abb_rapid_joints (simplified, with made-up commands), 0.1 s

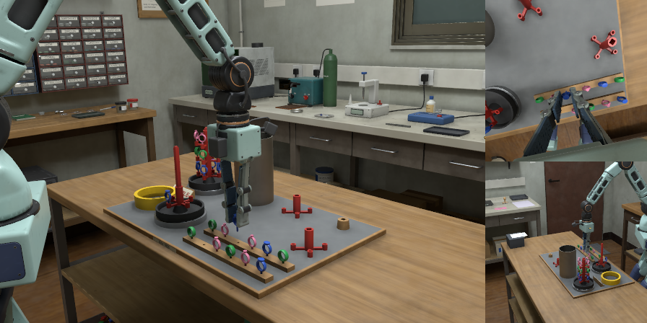R joints -7 28 6 116 -5 36 -9, 455 88 79, 0 0 -100, 41 -91 0, 22. Torso joints 403. Base. Camera 215 -781 429, 27 93 -26, 96 -29 -3
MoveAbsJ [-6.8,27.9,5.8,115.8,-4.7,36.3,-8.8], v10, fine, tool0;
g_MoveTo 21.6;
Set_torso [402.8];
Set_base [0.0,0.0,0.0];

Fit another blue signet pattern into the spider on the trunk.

MoveAbsJ [-11.9,27.9,6.3,111.5,-4.7,40.8,-3.6], v300, fine, tool0;
g_MoveTo 20.8;
Set_base [-0.1,0.0,0.0];
